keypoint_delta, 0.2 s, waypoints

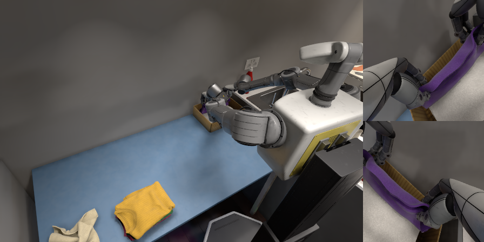R 400 961 1391, 0 100 -1, -67 0 74, 4, tips 17 43 133, 24 64 136, 6 63 135, -11 57 131. L 242 959 1295, 1 100 -1, 30 -1 -95, 7, tips 17 -42 133, 25 -65 135, 7 -65 135, -11 -62 132. Base. Camera 1081, 4 66 75, 100 -5 0

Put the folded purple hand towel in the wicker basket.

R508515487498500504504500497t503525488i498482493m500492497r500500500 L508515485497500508502499495t502477490i498514495m500508497r500501500 B500500500
